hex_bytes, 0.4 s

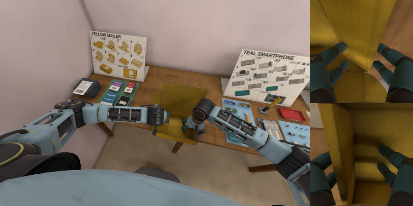R 209 614 243, 4 100 0, -98 4 20, 59, tips 18 -38 131, 19 38 131, -19 39 131, -19 -37 131. L 28 572 307, 11 87 47, -98 1 22, 48, tips 18 30 132, 19 -34 132, -19 -31 131, -19 31 131. Base. Head 12 55. Camera 629, 0 82 57, 100 0 0

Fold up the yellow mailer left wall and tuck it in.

8008008008008008005AA8008008008008008008007F47F68008008008098038187F77CE7F79BA8008008008008267F4800800800800800800800800800800800
